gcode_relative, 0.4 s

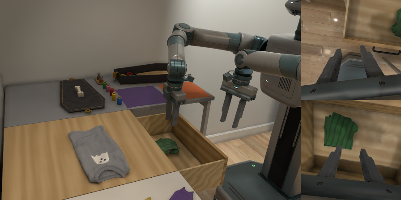R 651 -79 797, -3 -7 -100, -1 100 -7, 46. L 509 142 884, 11 1 -99, 31 -95 3, 46. Base. Camera 1217 924 1423, -38 -83 -42, -92 39 6

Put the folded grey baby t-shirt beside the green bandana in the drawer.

T1 G91 G1 X10.4 Y18.0 Z21.4 A1.4 B1.3 C0.1 S45.9
T2 G91 G1 X17.0 Y-52.9 Z-11.9 A0.4 B-0.2 C-5.4 S45.8
